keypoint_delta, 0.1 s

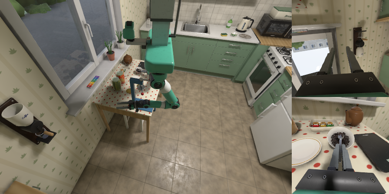R -49 1119 1481, -77 34 53, 56 0 83, 8. L -240 888 692, -99 10 -1, 1 0 -100, 38. Base. Camera 1174, 0 75 67, 100 0 0

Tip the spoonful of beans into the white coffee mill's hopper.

R498497502503498506495498493
